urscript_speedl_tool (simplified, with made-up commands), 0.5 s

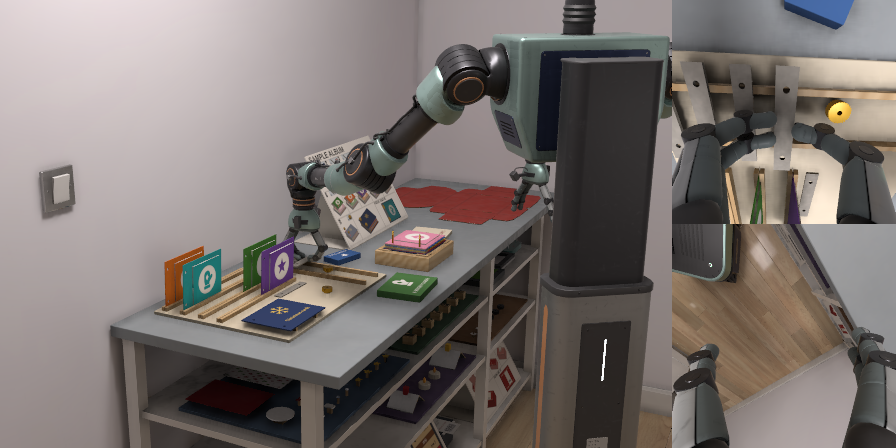R 565 624 2399, 4 100 1, -45 1 89, 126, tips 0 -82 142, 12 80 144, -12 80 143. L -84 707 2214, 1 100 2, 88 0 -48, 14, tips 0 16 129, 12 -15 131, -12 -15 130. Base. Camera 741, 0 26 96, 100 0 0

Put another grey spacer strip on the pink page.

right: speedl(in_tool([0.000, 0.000, 0.000, 0.00, 0.00, 0.00]), a=5)
right: rq_move(0)
right: set_thumb([0.000, 0.000, 0.000])
right: set_index([0.000, 0.000, 0.000])
right: set_middle([0.000, 0.000, 0.000])
left: speedl(in_tool([0.067, 0.073, -0.068, 0.00, 0.00, 0.48]), a=5)
left: rq_move(255)
left: set_thumb([0.000, 0.000, 0.000])
left: set_index([0.000, 0.000, 0.000])
left: set_middle([0.000, 0.000, 0.000])
set_base([0.000, 0.000, 0.000])
